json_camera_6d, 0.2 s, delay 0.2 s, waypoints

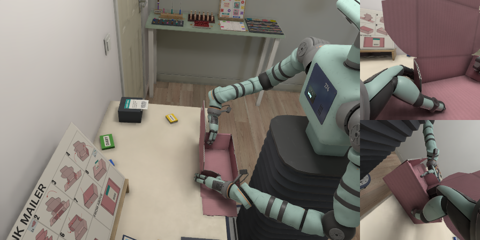R 132 88 1262, -30 79 53, 0 56 -83, 22, tips 16 32 103, 18 68 106, 4 65 104. L 113 238 1126, -17 -1 99, 97 18 16, 78, tips 29 5 104, 18 -87 105, 3 -85 105. Base. Camera 907, 6 -76 -64
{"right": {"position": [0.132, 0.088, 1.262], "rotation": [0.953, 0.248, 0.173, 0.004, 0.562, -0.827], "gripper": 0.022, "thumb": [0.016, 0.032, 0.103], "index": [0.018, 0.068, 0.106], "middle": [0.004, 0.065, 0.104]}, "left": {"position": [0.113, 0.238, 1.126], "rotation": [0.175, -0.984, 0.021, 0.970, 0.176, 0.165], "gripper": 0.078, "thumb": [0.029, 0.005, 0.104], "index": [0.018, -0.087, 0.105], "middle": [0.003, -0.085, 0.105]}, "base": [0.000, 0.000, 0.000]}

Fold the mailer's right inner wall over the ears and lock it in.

{"right": {"position": [0.133, 0.087, 1.260], "rotation": [0.953, 0.249, 0.172, 0.004, 0.560, -0.829], "gripper": 0.023, "thumb": [0.012, 0.031, 0.105], "index": [0.017, 0.065, 0.105], "middle": [0.003, 0.067, 0.107]}, "left": {"position": [0.114, 0.242, 1.129], "rotation": [0.186, -0.982, 0.034, 0.966, 0.189, 0.174], "gripper": 0.076, "thumb": [0.013, 0.005, 0.105], "index": [0.018, -0.084, 0.106], "middle": [0.003, -0.083, 0.105]}, "base": [0.000, 0.000, 0.000]}
